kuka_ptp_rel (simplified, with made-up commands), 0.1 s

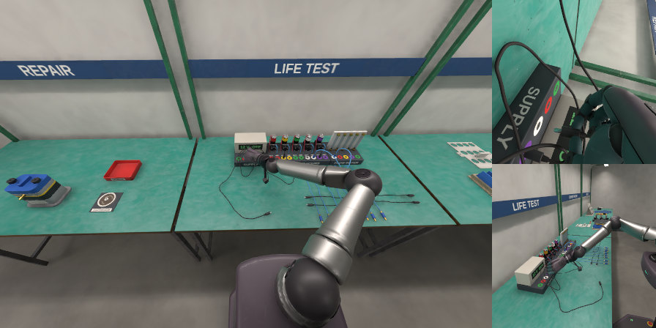R joints 42 84 66 93 -2 -13 -148, 721 96 98, 87 -10 -48, 13 99 3, 1, tips 14 35 106, 19 57 107, 6 45 63, -11 43 56, -22 42 51. Torso joints 701. Base. Camera 22 150 786, 67 -2 -74, -3 -100 0

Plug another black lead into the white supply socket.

PTP_REL {A1 -0.95, A2 0.50, A3 -0.28, A4 -1.50, A5 -0.83, A6 -0.37, A7 0.68}
GRIP(0.0)
SET_thumb({thumb_x 1.5, thumb_y 0.8, thumb_z -0.5})
SET_torso({t1 1.2})
